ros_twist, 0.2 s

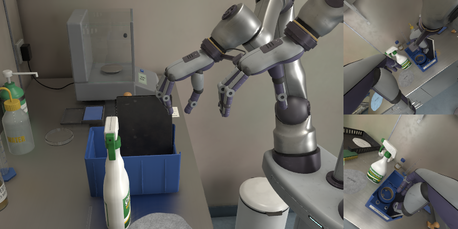R 490 -118 217, 11 -4 -99, 97 -23 12, 29, tips 17 28 137, 25 74 138, 5 75 138, -14 75 134. L 407 65 298, 0 0 -100, -93 36 0, 106, tips 17 12 136, 28 -115 137, 5 -116 138, -18 -116 134. Camera 840 607 643, -36 -80 -48, -91 41 1

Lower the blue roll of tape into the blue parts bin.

right_twist: {linear: {x: -0.141, y: -0.002, z: 0.182}, angular: {x: 0.06, y: 0.12, z: 0.34}}
right_gripper: {position: 0.030}
right_thumb: {thumb_x: 0.000, thumb_y: 0.000, thumb_z: 0.000}
right_index: {index_x: 0.000, index_y: 0.000, index_z: 0.000}
right_middle: {middle_x: 0.000, middle_y: 0.000, middle_z: 0.000}
right_ring: {ring_x: 0.000, ring_y: 0.000, ring_z: 0.000}
left_twist: {linear: {x: 0.000, y: 0.000, z: 0.000}, angular: {x: 0.00, y: 0.00, z: 0.00}}
left_gripper: {position: 0.106}
left_thumb: {thumb_x: 0.000, thumb_y: 0.000, thumb_z: 0.000}
left_index: {index_x: 0.000, index_y: 0.000, index_z: 0.000}
left_middle: {middle_x: 0.000, middle_y: 0.000, middle_z: 0.000}
left_ring: {ring_x: 0.000, ring_y: 0.000, ring_z: 0.000}
